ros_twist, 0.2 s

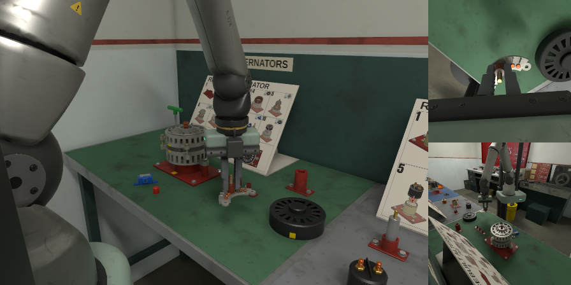R 290 -335 103, -1 0 -100, -18 -98 0, 14. Base. Camera -272 -118 404, 90 -29 -32, -31 -95 -1

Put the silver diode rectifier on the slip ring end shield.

twist: {linear: {x: 0.257, y: -0.009, z: 0.096}, angular: {x: -0.03, y: -0.03, z: -1.08}}
gripper: {position: 0.000}
cmd_vel: {linear: {x: 0.000, y: 0.000}, angular: {z: 0.00}}
